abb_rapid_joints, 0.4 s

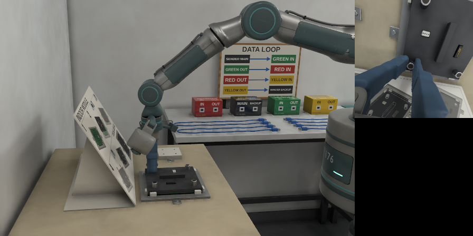R joints 10 68 63 0 50 -5, 722 -124 37, -1 1 -100, 10 100 0, 15. Torso joints 258. Base. Camera 822 932 498, -16 -95 -27, -99 16 2
MoveAbsJ [10.2,67.6,62.8,0.3,49.8,-4.9], vmax, fine, tool0;
g_MoveTo 14.5;
Set_torso [258.1];
Set_base [0.0,0.0,0.0];

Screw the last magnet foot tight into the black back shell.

MoveAbsJ [10.3,68.0,62.2,0.0,49.7,24.2], vmax, fine, tool0;
g_MoveTo 29.5;
Set_base [0.2,-0.2,0.0];
